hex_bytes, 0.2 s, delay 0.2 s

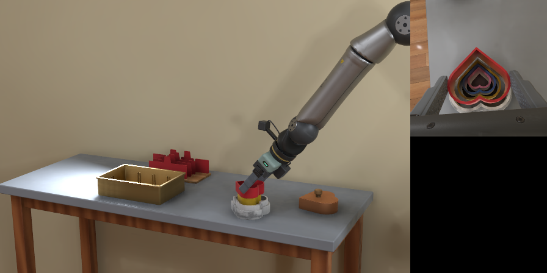R 122 530 1660, -54 75 37, 56 -1 83, 82. Camera 615, 0 23 97, 100 1 0

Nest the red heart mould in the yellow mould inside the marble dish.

7A87FA866800800800491
